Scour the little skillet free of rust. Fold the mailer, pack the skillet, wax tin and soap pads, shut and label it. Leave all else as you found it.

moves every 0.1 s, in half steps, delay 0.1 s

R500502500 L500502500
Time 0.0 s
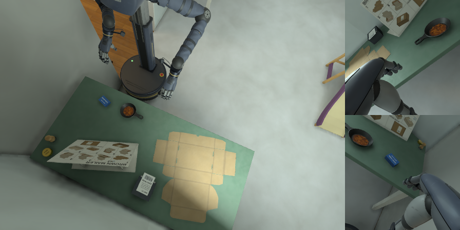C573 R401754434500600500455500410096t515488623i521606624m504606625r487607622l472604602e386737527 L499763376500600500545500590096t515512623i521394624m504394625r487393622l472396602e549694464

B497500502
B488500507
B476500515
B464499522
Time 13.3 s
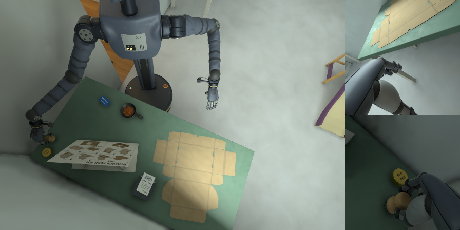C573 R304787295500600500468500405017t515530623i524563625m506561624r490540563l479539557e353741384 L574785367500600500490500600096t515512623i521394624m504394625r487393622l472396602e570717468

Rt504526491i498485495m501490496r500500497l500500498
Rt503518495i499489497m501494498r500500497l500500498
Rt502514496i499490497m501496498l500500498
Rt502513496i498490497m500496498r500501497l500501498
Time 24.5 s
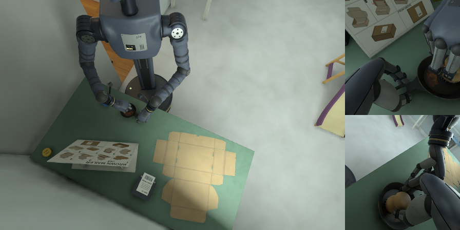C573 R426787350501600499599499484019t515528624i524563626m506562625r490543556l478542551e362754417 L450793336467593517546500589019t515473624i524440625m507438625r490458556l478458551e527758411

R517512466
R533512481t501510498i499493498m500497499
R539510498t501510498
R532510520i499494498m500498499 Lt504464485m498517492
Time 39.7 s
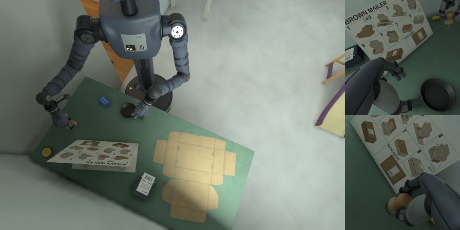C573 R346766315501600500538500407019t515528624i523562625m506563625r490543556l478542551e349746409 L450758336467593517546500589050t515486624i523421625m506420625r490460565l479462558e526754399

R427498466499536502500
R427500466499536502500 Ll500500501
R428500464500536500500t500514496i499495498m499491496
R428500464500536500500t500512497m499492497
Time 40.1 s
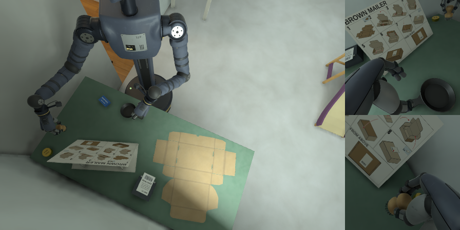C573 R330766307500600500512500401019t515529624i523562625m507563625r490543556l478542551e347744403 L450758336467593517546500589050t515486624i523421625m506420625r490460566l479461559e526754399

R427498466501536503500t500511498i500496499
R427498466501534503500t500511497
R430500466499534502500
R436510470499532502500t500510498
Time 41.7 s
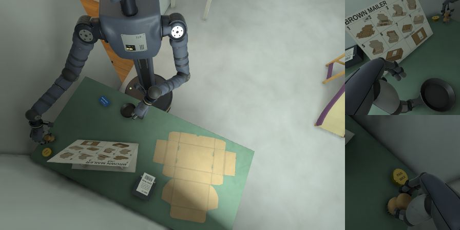C573 R303787295500600500468500405019t515528624i524562625m506563625r490543556l478542551e348739387 L450758336467593517546500589050t515486624i523421625m506420625r490460566l479461559e526754399

Rt500501500i500499500m500499500
Rt500499500i500501500m500501500
Rt500497500i500503500m500503500
Rt500496500i500504500m500504500
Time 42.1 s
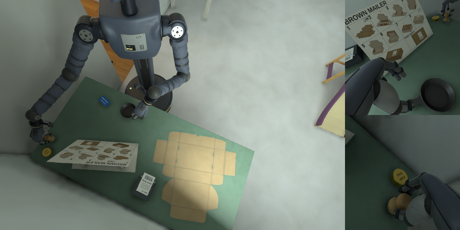C573 R303787295500600500468500405022t515527624i524563625m506564626r490543556l478542551e348739387 L450758336467593517546500589050t515486624i523421625m506420625r490460566l479461559e526754399

R500504500t500493500i500509500m500508500r500499502l500499501
Rt500487500i500516500m500515500r500498504l501498503
Rt500480500i500522500m500521500r500499503l501498506
Rt500485500r500499506
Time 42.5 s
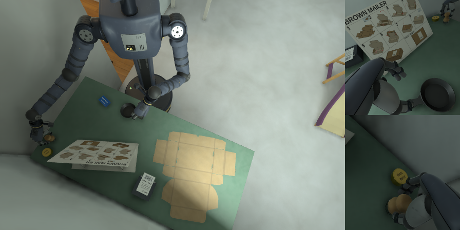C573 R303787295500600500468500405044t515517624i524575625m506576626r490541559l478540553e348739387 L450758336467593517546500589050t515486624i523421625m506420625r490460566l479461559e526754399

Ri500510500
Rr500499505l500500502
Rr500500502l500500502
Rr500500502
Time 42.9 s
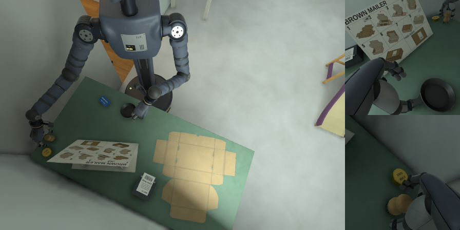C573 R303787295500600500468500405069t515505624i524589626m506589626r490540564l479540558e348739387 L450758336467593517546500589050t515486624i523421625m506420625r490460566l479461559e526754399

hold
Rl500499501
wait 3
R500494500
R500476500
R500460500e497496498
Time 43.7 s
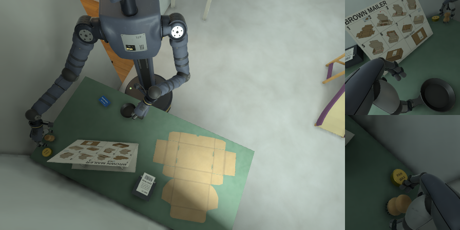C573 R304786295500600500468500405069t514505624i524589626m506589626r490540566l478539560e348739387 L450758336467593517546500589050t515486624i523421625m506420625r490460566l479461559e526754399

R500454500
R500446500
R500432500
R500418500
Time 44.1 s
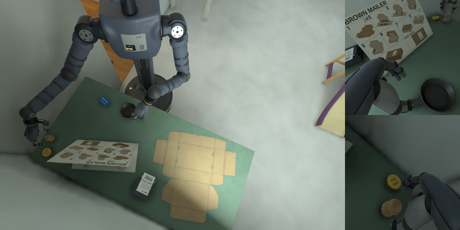C573 R303774295500600500468500405069t515505624i524589626m506589626r490540566l478539560e347738387 L450758336467593517546500589050t515486624i523421625m506420625r490460566l479461559e526754399

R500410500
R500424500
R500462500
hold
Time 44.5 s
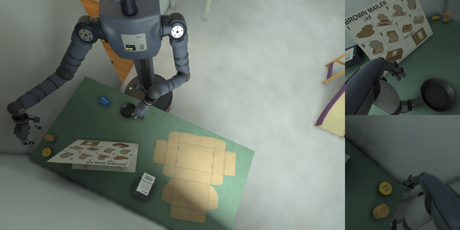C573 R304757295499600500468500405069t515505624i524589626m506589626r490540566l478539560e343734386 L450758336467593517546500589050t515486624i523421625m506420625r490460566l479461559e526754399

hold
R545500504498490499500 L545498495495496497500
R591498509497480498500 L591494493492492495500
R611496515497476498500 L610494493490490494500
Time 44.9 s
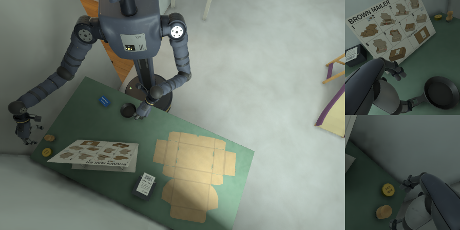C573 R310757295500600499473499404069t514505624i524589626m506589626r490540566l478539560e344735387 L456757335468594514544501590050t515486624i523421625m506420625r490460566l479461559e528754400

R611494515497476498500 L610494493489490491500
R606498515497474498500 L607494491489492491500
R603502512497474498500 L605494490491492492500
R603500512497476498500e529526514 L605494490491490492500
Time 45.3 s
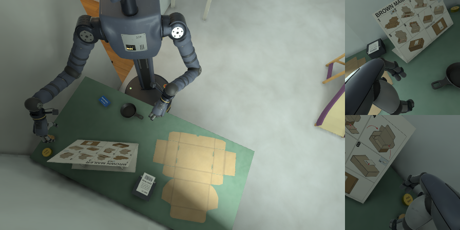C573 R333756298501600496491496400069t515505624i524589626m506589626r490540566l478539560e349742393 L480756334473596505538506592050t515486624i523421625m506420625r490460566l479461559e545750408

R605498513495476497500 L607494491489490491500
R607498513495474497500 L609494492489492491500e553470543
R606498512497476498500 L607494491489492491500
R603498512497476498500 L605494490491490492500
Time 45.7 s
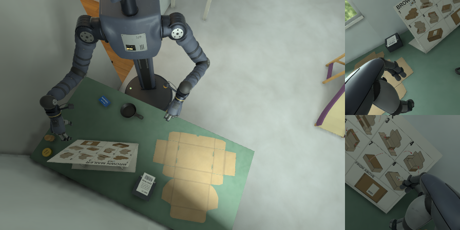C573 R357755301504600493509493401069t515505624i524589626m506589626r490540566l478539560e355748397 L504754332479598496532511594050t515486624i523421625m506420625r490460566l479461559e558744417

R603498512497476498500 L605494490491490492500
R605498513497474498500 L607494491489490491500
R605498513496474495500 L607496491489490491500
R605498513496476495500e532514490 L607496491489490491500e526470537
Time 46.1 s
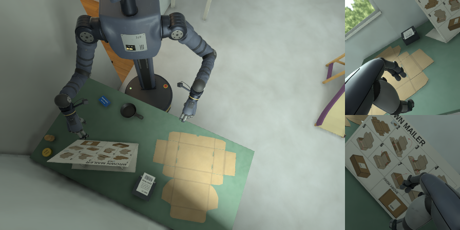C573 R379754304506599491528490404069t515505624i524589626m506589626r490540566l478539560e361751398 L527752329486598487526516595050t515486624i523421625m506420625r490460566l479461559e568736427

R604498511497476498500e536514487 L605494490489492491500e521474534
R604498511497476498500 L605494490489492491500e517476529
R603498512495476497500 L600494491491490492500
R605498513495476497500 L561498496
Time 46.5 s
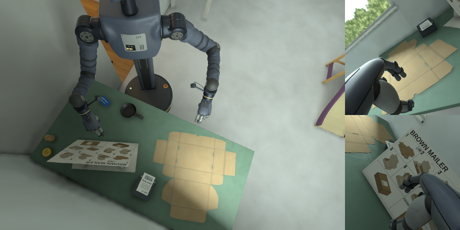C573 R402753307510599490544486411069t515505624i524589626m506589626r490540566l478539560e368753396 L551750327493597478521523595050t515486624i523421625m506420625r490460566l479461559e572730435

R605496513497476498500 L520500498497498498500
R603498512497476498500 L500502500
R601498511495476497500 L497504501500500500500
R603498512495476497500e548504476
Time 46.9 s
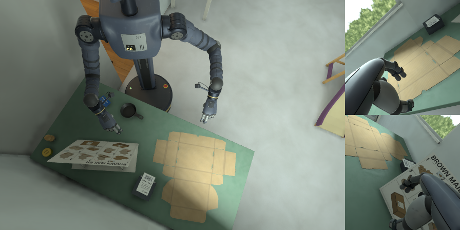C573 R425752310513598488559483421069t515505624i524589626m506589626r490540566l478539560e375755392 L556750327495597476520524595050t515486624i523421625m506420625r490460566l479461559e573729437

R606496512495474497500e533496469
R606496512497474498500e519490462
R603498512497476498500e513484456
R603498512495476497500e512482454
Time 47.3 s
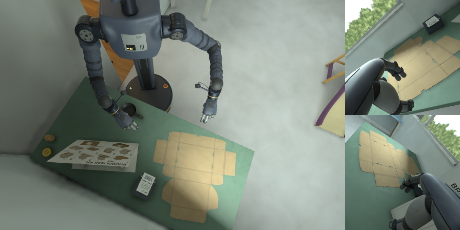C573 R449751313516598488573480434069t515505624i524589626m506589626r490540566l478539560e382754386 L556750327495597476520524595050t515486624i523421625m506420625r490460566l479461559e573729437

R603498512495476497500e512476446
R603498512495476497500e515470441
R597498511497478498500e514466440
R560498507498486496500e507474459
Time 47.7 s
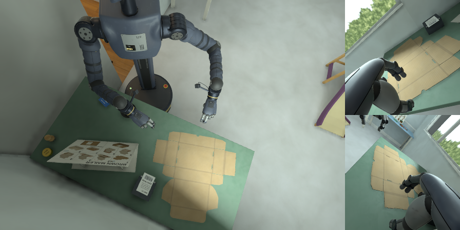C573 R471750316519597488583477450069t515505624i524589626m506589626r490540566l478539560e386750375 L556750327495597476520524595050t515486624i523421625m506420625r490460566l479461559e573729437

R518500502499496497500
hold
R497502501
hold
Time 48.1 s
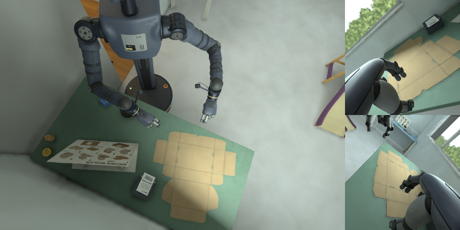C573 R476750316521597488585476453069t515505624i524589626m506589626r490540566l478539560e387746370 L556750327495597476520524595050t515486624i523421625m506420625r490460566l479461559e573729437

B500500504
L500502500 B500500511
B500500519
B500500527
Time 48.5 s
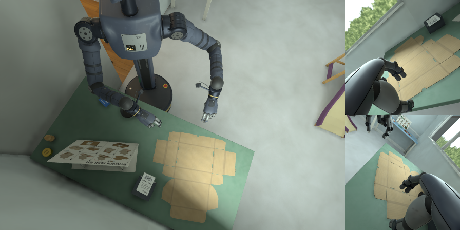C573 R479750317521597489586476455069t515505624i524589626m506589626r490540566l478539560e387747370 L558750329496597476518524595050t515486624i523421625m506420625r490460566l479461559e573729439

R502502501 L502502501 B500500535
B500500542
L502502501 B500500548
L501502503 B500500554
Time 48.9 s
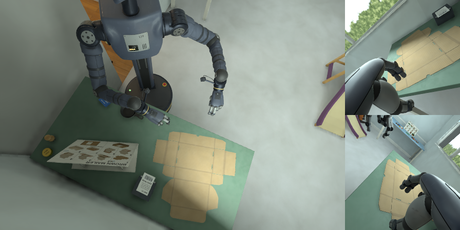C573 R493750321522597491590476464069t515505624i524589626m506589626r490540566l478539560e395747364 L570750341498597476507524597050t515486624i523421625m506420625r490460566l479461559e573729451

R502502501500498500500 B500500560
B500500566
L502502501 B500500570
B500500574
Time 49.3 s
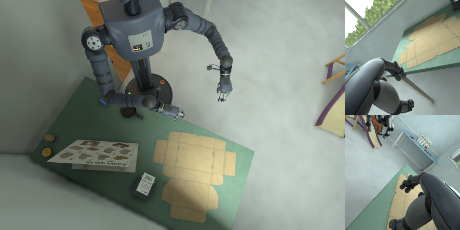C573 R515750331524597496596476483069t515505624i524589626m506589626r490540566l478539560e410746355 L586750366503597476489524596050t515486624i523421625m506420625r490460566l479461559e569729473

B500500577
B500500580
B500500582
B500500583
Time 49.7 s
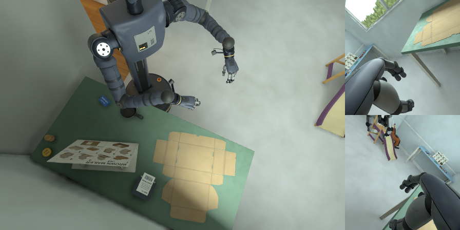C573 R538750349524597501597476506069t515505624i524589626m506589626r490540566l478539560e430746348 L600750400508597477466524591050t515486624i523421625m506420625r490460566l479461559e558729500

B500500583
B500500583
B500500582
B500500580
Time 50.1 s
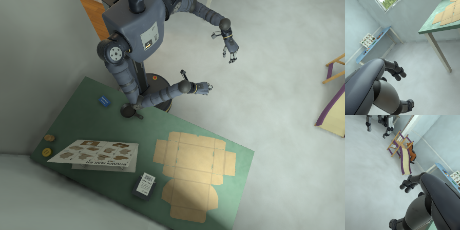C573 R558750374523597507592476530069t515505624i524589626m506589626r490540566l478539560e454746346 L605750439514597480445524580050t515486624i523421625m506420625r490460566l479461559e539729525

B500500577
B500500574
B500500570
B500500565
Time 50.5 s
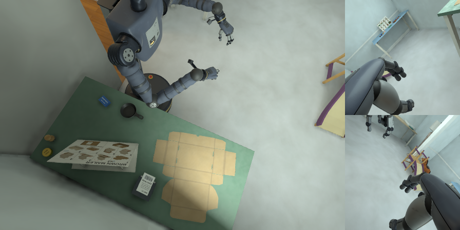C573 R571750401520597512583476550069t515505624i524589626m506589626r490540566l478539560e476746349 L601750474518597484428524565050t515486624i523421625m506420625r490460566l479461559e517729543

B500500560
B500500554
B500500548
R499502497 L499500497 B500500541
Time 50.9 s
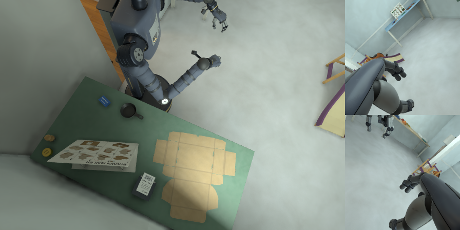C573 R576750422518597516573476564069t515505624i524589626m506589626r490540566l478539560e492746355 L593750500521597487417524551050t515486624i523421625m506420625r490460566l479461559e497729554

B500500534
B500500527
L501502498 B500500519
B500500511
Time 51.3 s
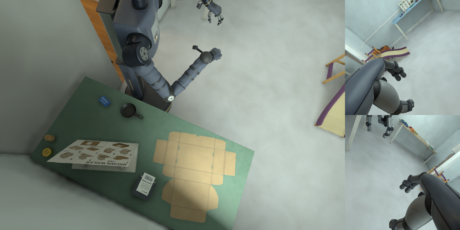C573 R577750434516597517566476571069t515505624i524589626m506589626r490540566l478539560e501746360 L586750514522597489413524543050t515486624i523421625m506420625r490460566l479461559e484729558

R499502497500502500500 L502502497 B501500504
B505500500
B511500499
B518500499
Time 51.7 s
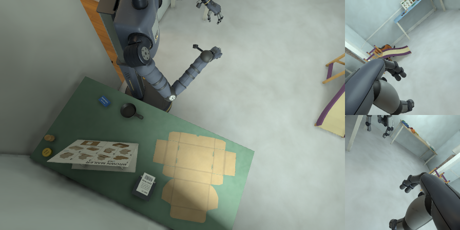C573 R578749435517597517566476571069t515505624i524589626m506589626r490540566l478539560e503747361 L586749515522597489412524542050t515486624i523421625m506420625r490460566l479461559e483729558

B525500499
B531500499
B537500500
B543500500
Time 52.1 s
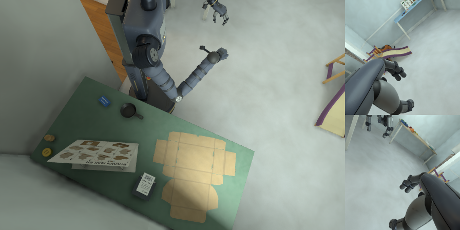C573 R589750434517597517566476571069t515505624i524589626m506589626r490540566l478539560e513747360 L598750513522597489412524542050t515486624i523421625m506420625r490460566l479461559e493729557

B549500500
B554500499
B558500499
B562500499
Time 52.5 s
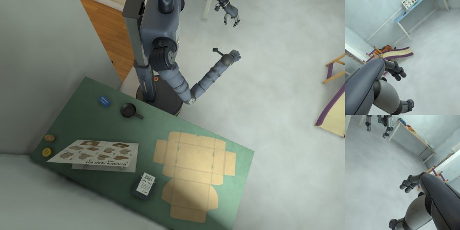C573 R611750430517597517566476571069t515505624i524589626m506589626r490540566l478539560e534747356 L620750510522597489413524542050t515486624i523421625m506420625r490460566l479461559e514729554

B566500499
B568500499
B570500499
B572500499
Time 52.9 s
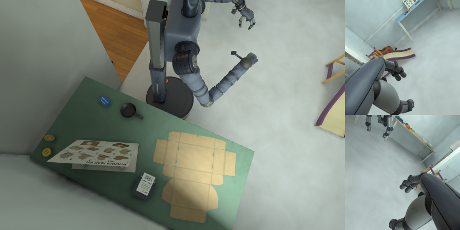C573 R640750426517597517566476571069t515505624i524589626m506589626r490540566l478539560e562747352 L649750505522597489413524542050t515486624i523421625m506420625r490460566l479461559e542729550

B572500500
B572500500
B572500499
B570500499
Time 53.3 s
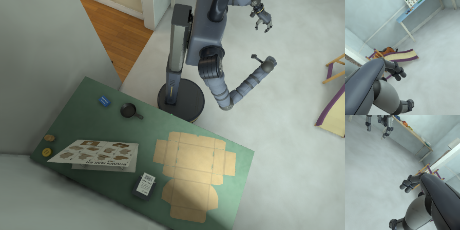C573 R671750421517597517567476571069t515505624i524589626m506589626r490540566l478539560e593747347 L681750500522597489413524542050t515486624i523421625m506420625r490460566l479461559e574729545

B568500499
L497502501 B566500499
B563500499
B558500499
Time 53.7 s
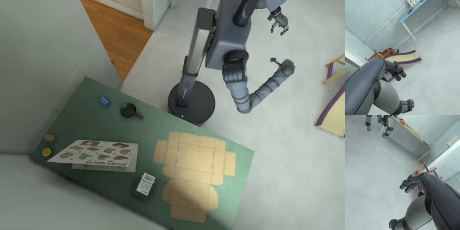C573 R701750416516597517567476571069t515505624i524589626m506589626r490540566l478539560e622747343 L710750495522597489413524542050t515486624i523421625m506420625r490460566l479461559e604729540

B554500499
B549500500
B544500500
B538500500
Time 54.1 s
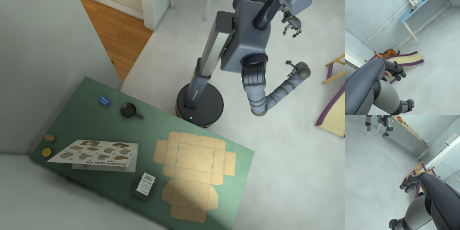C573 R723750412516597517567476570069t515505624i524589626m506589626r490540566l478539560e646747339 L733750492521597489413524543050t515486624i523421625m506420625r490460566l479461559e627729537

B532500500
B525500500
B519500499
B512500499
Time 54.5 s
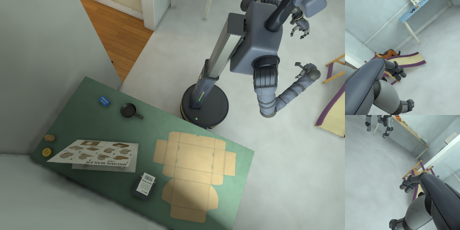C573 R736750410516597517567476570069t515505624i524589626m506589626r490540566l478539560e660747337 L746750489521597489413524543050t515486624i523421625m506420625r490460566l479461559e642729534

hold
B501500498
B500500494
B500500488
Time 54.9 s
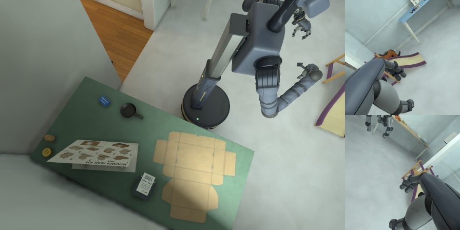C573 R738750409517597517567476570069t515505624i524589626m506589626r490540566l478539560e663747336 L748750489522597489413524543050t515486624i523421625m506420625r490460566l479461559e645729534

B499500482
B500500477
R499502497 L499502497 B500500472
B500500467
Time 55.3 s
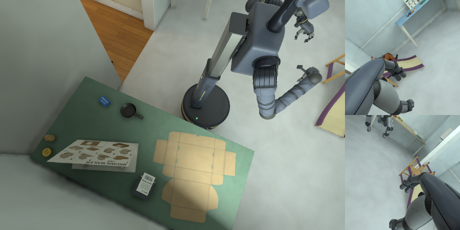C573 R737750402518597516571476566069t515505624i524589626m506589626r490540566l478539560e659747334 L752750480521597488416524548050t515486624i523421625m506420625r490460566l479461559e651729532

L501502498 B500500462
B500500457
B500500453
B500500449
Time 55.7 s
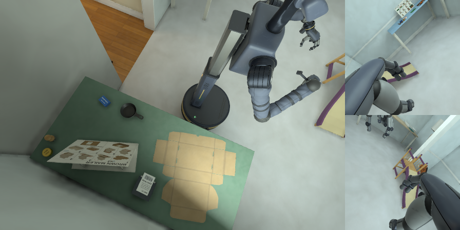C573 R735750387519597514579476557069t515505624i524589626m506589626r490540566l478539560e649747329 L759750463519597485422524558050t515486624i523421625m506420625r490460566l479461559e664729527

B500500445
B500500440
R499502497 L499500497 B500500437
B500500433
